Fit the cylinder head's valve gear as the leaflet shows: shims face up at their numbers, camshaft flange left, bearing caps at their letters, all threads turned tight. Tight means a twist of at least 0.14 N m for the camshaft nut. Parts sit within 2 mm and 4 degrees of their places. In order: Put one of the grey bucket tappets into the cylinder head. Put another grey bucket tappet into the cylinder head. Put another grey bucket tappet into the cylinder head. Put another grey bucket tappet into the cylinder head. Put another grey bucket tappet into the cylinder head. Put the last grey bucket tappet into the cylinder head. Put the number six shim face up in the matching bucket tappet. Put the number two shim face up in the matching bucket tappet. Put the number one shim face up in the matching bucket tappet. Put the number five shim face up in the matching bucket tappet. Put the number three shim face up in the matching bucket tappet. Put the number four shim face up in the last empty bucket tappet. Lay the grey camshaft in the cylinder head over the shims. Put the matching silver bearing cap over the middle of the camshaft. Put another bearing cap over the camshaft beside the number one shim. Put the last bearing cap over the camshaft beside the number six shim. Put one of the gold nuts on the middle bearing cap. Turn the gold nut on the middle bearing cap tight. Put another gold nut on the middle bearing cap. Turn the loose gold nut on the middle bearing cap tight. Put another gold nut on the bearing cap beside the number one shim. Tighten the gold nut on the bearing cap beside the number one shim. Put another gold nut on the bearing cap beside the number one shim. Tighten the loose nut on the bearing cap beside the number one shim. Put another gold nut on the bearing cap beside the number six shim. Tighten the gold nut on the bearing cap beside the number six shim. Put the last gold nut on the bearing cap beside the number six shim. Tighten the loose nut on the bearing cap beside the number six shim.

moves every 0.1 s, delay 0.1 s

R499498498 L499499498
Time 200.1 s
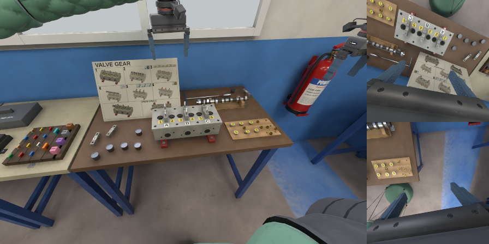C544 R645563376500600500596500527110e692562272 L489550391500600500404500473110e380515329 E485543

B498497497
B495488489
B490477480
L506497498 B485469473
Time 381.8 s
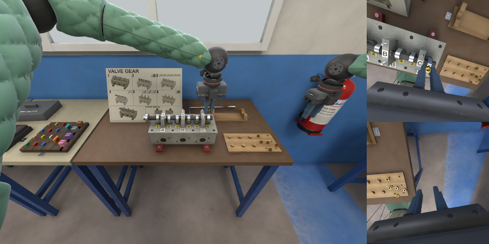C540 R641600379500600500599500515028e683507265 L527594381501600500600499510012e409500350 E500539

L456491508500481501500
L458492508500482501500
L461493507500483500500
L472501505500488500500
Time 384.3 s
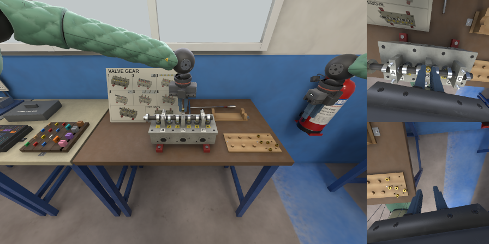C540 R641600379500600500599500515028e684507265 L501597387500600500598500478012e387506345 E500539

L499500499500558500500e498521508
L499500500500557500500
L499500500500558500500e499519507
L499500500500558499500
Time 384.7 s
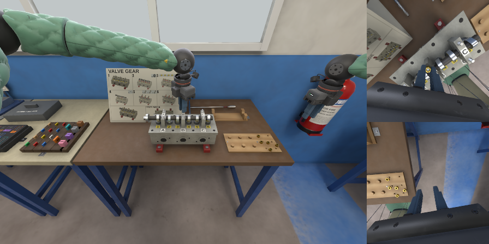C540 R641600379500600500599500515028e684507265 L501597387499600500550500413012e384513346 E500539

L499500500500557500500e499518506
L499500500500558500500
L500500500500558500500e501517506
L500500499500557500500
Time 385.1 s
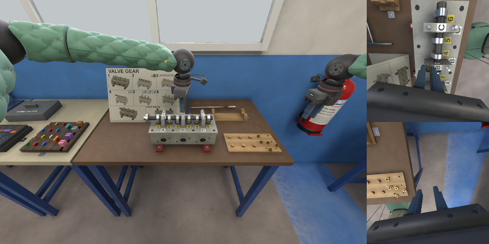C540 R641600379500600500599500515028e684507265 L501597387500600500469500405012e382519348 E500539

L500500499500558500500
L500500499499558500500e503515506
L500500499499557500500
L500500499500558500500
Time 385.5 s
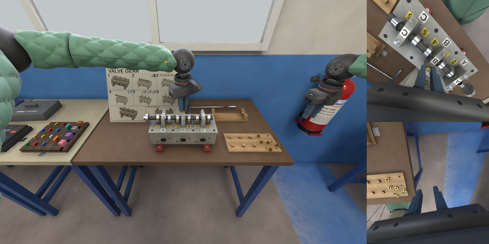C540 R641600379500600500599500515028e684507265 L501597388500600500409500458012e382524349 E500539

L500500499500557500500e502515505
L500500499500558500500
L500500498500558500500e504513505
L500500498500554500500
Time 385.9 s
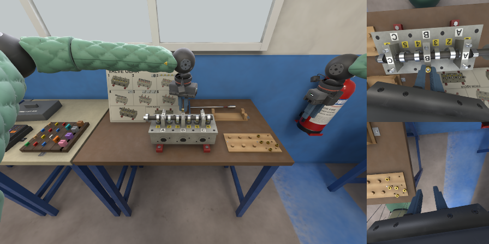C540 R641600379500600500599500515028e684507265 L501597388500600500408500538012e381529350 E500539

L499500498500534500500
L499500499500514500500
hold
hold
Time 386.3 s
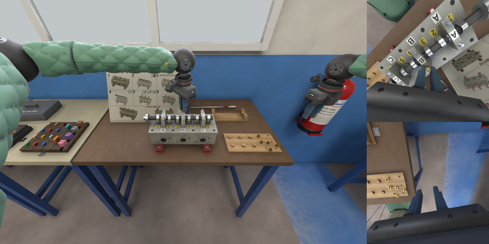C540 R641600379500600500599500515028e684507265 L502597387500600500439500579012e381532350 E500539

L499500499500500500510
L499500499500500500509
hold
hold
